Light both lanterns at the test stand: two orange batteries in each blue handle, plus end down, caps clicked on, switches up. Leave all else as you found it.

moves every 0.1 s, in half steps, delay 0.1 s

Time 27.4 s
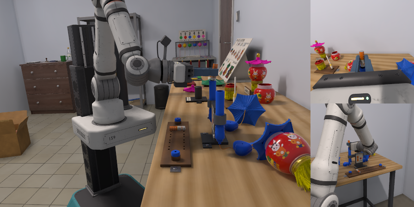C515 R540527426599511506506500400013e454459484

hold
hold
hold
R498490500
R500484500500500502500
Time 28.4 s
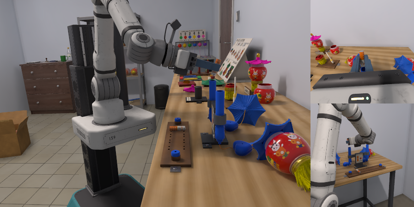C515 R540525426594533505506499400013e451455492

hold
hold
hold
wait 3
R500502502
R498506501500500498500
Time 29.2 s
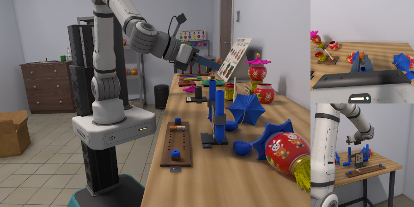C515 R540524426591540505506499400013e450454495

R498510500501500496500
R496510499501502496500
R498512500499502496500
R498510501499500496500
R498510500501500496500
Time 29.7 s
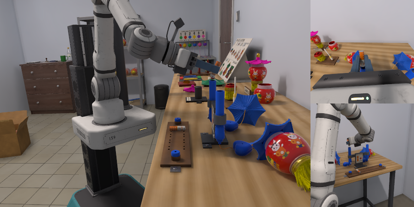C515 R540527426593538504505499400013e450455494

R498510500501500496500
R498510501
R500512502501498496500
R501506502501498486500
R501506502502500476500
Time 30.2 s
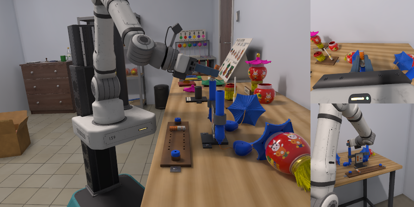C515 R540529426594534505506499400013e451455492

R500506502503500470500
R496504501501500467500
R496506501502500472500
R498506501502500476500
R498506501501500478500
